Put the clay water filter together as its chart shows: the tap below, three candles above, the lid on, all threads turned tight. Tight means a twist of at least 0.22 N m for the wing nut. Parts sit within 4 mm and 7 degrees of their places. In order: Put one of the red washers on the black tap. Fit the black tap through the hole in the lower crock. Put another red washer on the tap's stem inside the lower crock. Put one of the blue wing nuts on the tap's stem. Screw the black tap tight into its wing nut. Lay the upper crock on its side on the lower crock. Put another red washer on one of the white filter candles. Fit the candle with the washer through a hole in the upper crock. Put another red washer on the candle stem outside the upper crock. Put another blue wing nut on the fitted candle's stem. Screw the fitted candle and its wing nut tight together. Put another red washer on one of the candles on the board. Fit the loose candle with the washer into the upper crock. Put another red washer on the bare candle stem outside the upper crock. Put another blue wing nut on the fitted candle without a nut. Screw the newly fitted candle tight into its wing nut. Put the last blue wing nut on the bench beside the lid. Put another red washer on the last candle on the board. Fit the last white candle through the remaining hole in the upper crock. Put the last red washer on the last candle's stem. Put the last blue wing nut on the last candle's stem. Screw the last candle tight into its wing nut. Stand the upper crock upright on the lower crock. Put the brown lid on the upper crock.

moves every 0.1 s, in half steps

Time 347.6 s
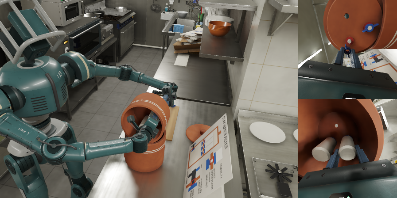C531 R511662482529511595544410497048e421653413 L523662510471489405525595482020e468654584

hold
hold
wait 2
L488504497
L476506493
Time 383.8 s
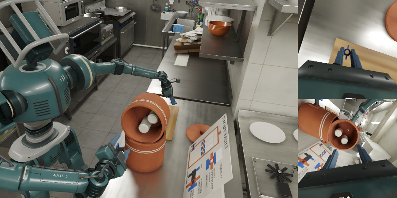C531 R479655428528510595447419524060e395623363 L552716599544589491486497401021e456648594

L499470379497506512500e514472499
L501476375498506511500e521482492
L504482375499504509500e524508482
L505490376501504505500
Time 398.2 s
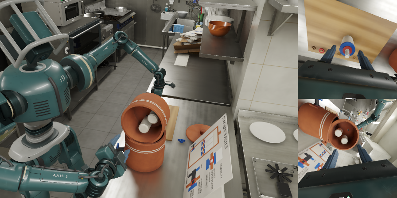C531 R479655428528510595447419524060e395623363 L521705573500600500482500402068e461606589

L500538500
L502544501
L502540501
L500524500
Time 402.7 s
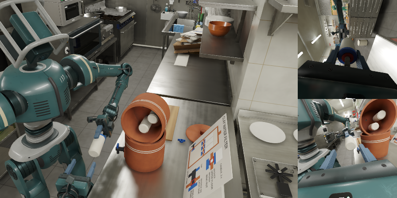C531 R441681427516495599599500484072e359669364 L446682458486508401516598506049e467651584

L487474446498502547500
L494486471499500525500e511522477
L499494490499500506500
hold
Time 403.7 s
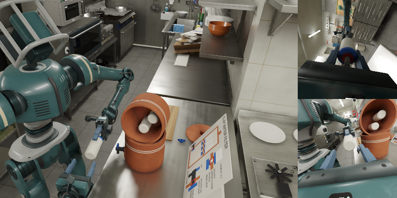C531 R441681429516495599599500484072e360669365 L445679453484506401501600506049e470657578

R516508556
R513502556
R511500553
R507500543
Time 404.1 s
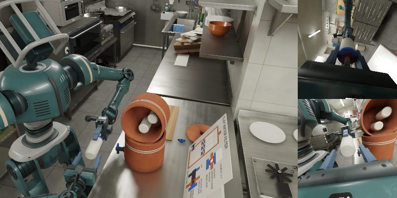C531 R445682440515495599599500485072e364673368 L445679453484506401501600506049e470657578

R504500525
hold
hold
R498498499500500500460
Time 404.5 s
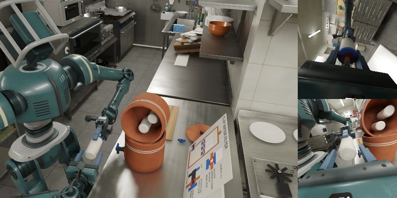C531 R445682444515495599599500485072e365674368 L445679453484506401501600506049e470657578

R500498500500500500460
R500500500500500500460
R500500500500500500460
R500500500500500500460
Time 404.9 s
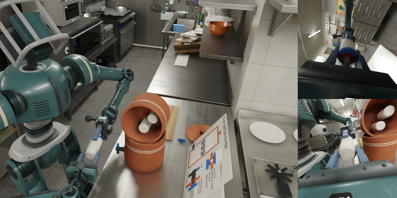C531 R445682444515495599599500485049e365674368 L445679453484506401501600506049e470657578

R500500500500500500490
R500500500500500500490 L500500500499500502521
R500500500500500500490
L500500500500500500500
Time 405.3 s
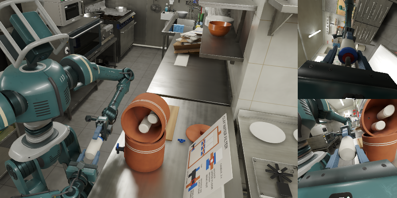C531 R445682444515495599599500485048e365674368 L445679453484505401500600505059e470657578

hold
hold
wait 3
L503498527
L507496555
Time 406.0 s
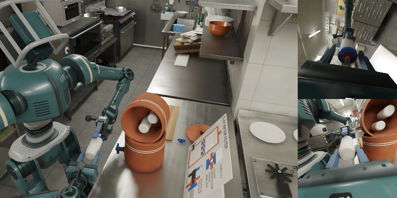C531 R445682444515495599599500485048e365674368 L445679455484506401501600506070e470654580

L513494577
L515494585499500502471
L518498592499504502500
L522508596500508504500
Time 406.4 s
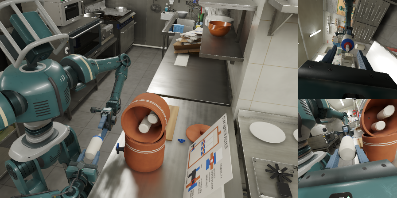C531 R445682444515495599599500485048e365674368 L449679473484506401500600506058e462637591

L531518609502512508500
L537526619504514509500
L538528624505514507500
L542526626503512506500
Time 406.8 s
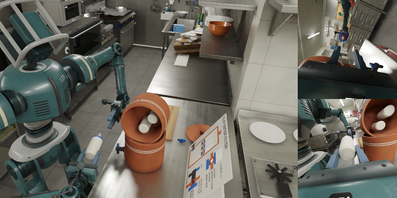C531 R445682444515495599599500485048e365674368 L456684497475507403495600509041e452624598

L545524626502506501500
L547524625506502494500e476480509
L550528624522500483500
L553532624538498474500
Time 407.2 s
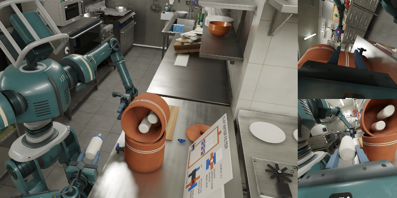C531 R445682444515496599599500485048e365674368 L466690524473516405500599517041e446618600

L557536624552496470500
L560538623558496469500
L565538623560498473500e478466499
L566540624563502476500e493478496
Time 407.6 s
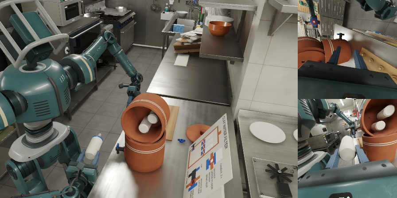C531 R445682444515495599599500485048e365674368 L479698551483557420519582554041e440608600

L568540625563504479500e507482492
L567540627562506481500e519490491
L564540628563510483500
L560540628563512483500
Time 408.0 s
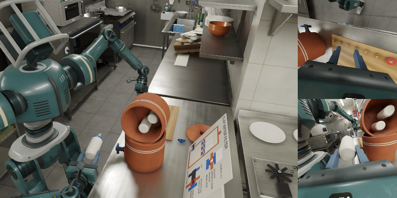C531 R445682444515495599599500485048e365674368 L493707578490589455532546583041e443606598

L556538623560512484500
L552534614555512486500
L540526590544510489500
L528518563532508493500e514512496
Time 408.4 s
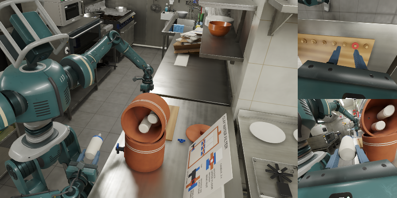C531 R445682444515495599599500485048e365674368 L503713600497599489541511591041e450607596

L514510531516504496500
L504504509505502499500
hold
hold
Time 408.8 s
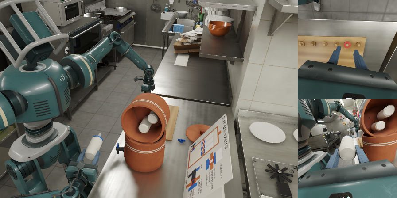C531 R445682444515495599599500485048e365674368 L505715606499600500544500590041e450608596

hold
hold
hold
L503518499
L503536499
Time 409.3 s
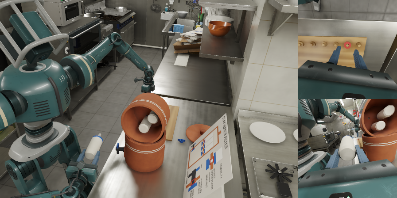C531 R445682444515495599599500485048e365674368 L505717606500600500544500590041e451609596

L503550499
L504552500
L503546499
L500534500
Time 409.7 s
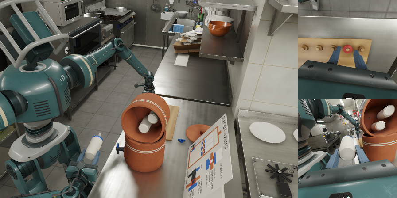C531 R445682444515495599599500485048e365674368 L506727606499600500544500590041e454617596

L499518502
hold
hold
L500500500500500500460
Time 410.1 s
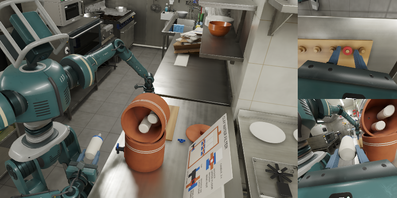C531 R445682444515495599599500485048e365674368 L506729606499600500544500590041e455619596

L500500500
hold
hold
hold
hold
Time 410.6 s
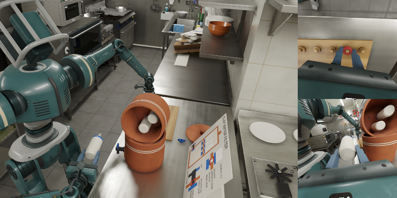C531 R445682444515495599599500485048e365674368 L506729606499600500544500590027e455619596

R519490495495502485500 L499480497
R539478488489504471500e530490497 L500460493497500501500
R559464481484506456500 L500452472484498504500
R573454478478506446500 L499454446470496508500
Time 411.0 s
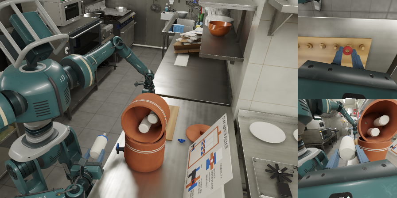C531 R451679442517499599597485483048e371672368 L506723605499600498544502590027e453615596

R586440476476508437500 L499446418455494513500
R588432477476508435500 L499436395443494518500
R578430478477508440500 L499428386437494521500
R567434481480506447500 L499426383436494523500
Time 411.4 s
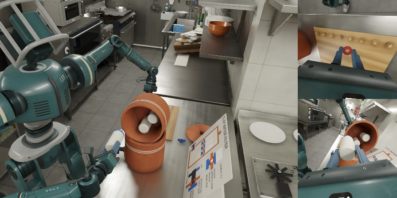C531 R470664437524508597576437487048e384668369 L506709583488590459536542583027e452614597

R550446485485506459500 L499424383434496522500
R533462491490504473500 L499424386434496522500
R516480496496502486500 L500422389435496524500
L502420390436496525500
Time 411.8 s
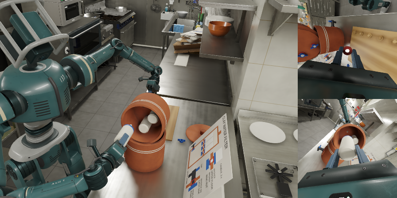C531 R478656434528511595560420491048e390665370 L505692559476558422524581554027e454620597

L501420392436496525500
L501420396437496524500
L503424404443498522500
L503432416448498521500
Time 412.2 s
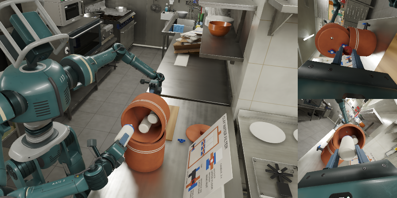C531 R478656434528510595560420491048e390665370 L505675537471514405506599513027e458626595

L502446437460500516500
L500462456472500512500
L501480478485500505500
hold
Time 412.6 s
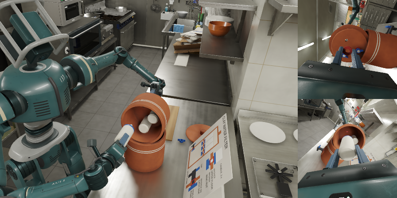C531 R478656434528510595560420491048e390665370 L506666527471490405497600491027e460630594

hold
hold
hold
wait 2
R508502521 L498498483499500502500
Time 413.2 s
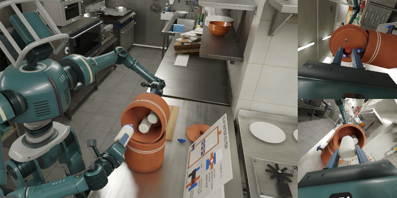C531 R478656435529510595560420491048e390665370 L506666527471490405497600491027e460630594

R516504544500500500500 L497496466
R520506560e529498517 L495494458497498501500
R523508564498500499500e533498519 L495494458
R523510564 L495494460
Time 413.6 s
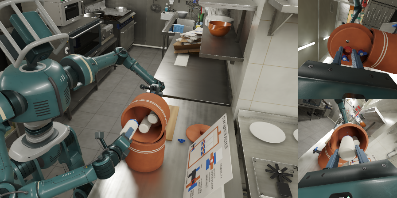C531 R483658448528511595560420492048e395665374 L505665518472489405496599489027e460631593

R524510565 L497496466
R524510565 L499496478
R523510564
R522508554
